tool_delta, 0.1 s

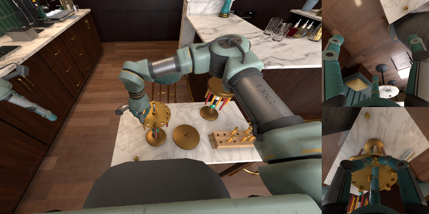R -89 470 332, 0 100 0, -21 0 98, 14, tips 0 -16 146, 13 7 146, -12 7 146. L -414 300 207, 0 100 0, 100 0 6, 142, tips 0 82 147, 71 -41 147, -71 -41 147. Base. Camera 760, 0 76 64, 100 0 0

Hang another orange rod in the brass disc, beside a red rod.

R500501505500500500501t500498500i502500500m498501500 L500500500 B500500500
